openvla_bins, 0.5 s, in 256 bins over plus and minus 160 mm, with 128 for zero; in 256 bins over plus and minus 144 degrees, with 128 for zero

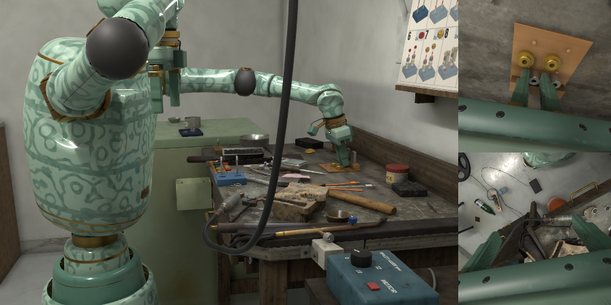R -134 -104 975, 2 98 22, 17 -22 96, 110. L 366 28 1443, 27 93 25, -13 -23 97, 17. Base. Camera 376, -2 -98 -22

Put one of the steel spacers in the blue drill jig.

128 128 128 128 128 128 255 118 78 114 128 127 128 21 128 128 128
